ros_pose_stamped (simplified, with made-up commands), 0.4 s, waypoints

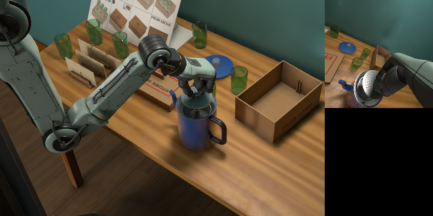R 508 119 200, 0 0 -100, 95 32 0, 3, tips 20 40 148, 21 71 150, 8 54 76, -14 52 67. Base. Camera 370 -952 1295, 2 69 -73, 99 -12 -9
pose: {position: {x: 0.5084, y: 0.1190, z: 0.2000}, orientation: {x: -0.585, y: -0.811, z: 0.001, w: 0.001}}
gripper: {position: 0.0031}
thumb: {thumb_x: 0.0201, thumb_y: 0.0402, thumb_z: 0.1480}
index: {index_x: 0.0214, index_y: 0.0708, index_z: 0.1496}
middle: {middle_x: 0.0082, middle_y: 0.0539, middle_z: 0.0759}
ring: {ring_x: -0.0137, ring_y: 0.0520, ring_z: 0.0675}
base: {forward: 0.0000, left: 0.0000, turn_left: 0.000}

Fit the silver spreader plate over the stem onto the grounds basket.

pose: {position: {x: 0.5068, y: 0.1184, z: 0.1954}, orientation: {x: -0.585, y: -0.811, z: 0.000, w: 0.000}}
gripper: {position: 0.0000}
thumb: {thumb_x: 0.0237, thumb_y: 0.0552, thumb_z: 0.1436}
index: {index_x: 0.0236, index_y: 0.0573, index_z: 0.1454}
middle: {middle_x: 0.0082, middle_y: 0.0537, middle_z: 0.0761}
ring: {ring_x: -0.0137, ring_y: 0.0521, ring_z: 0.0675}
base: {forward: 0.0001, left: 0.0000, turn_left: 0.000}
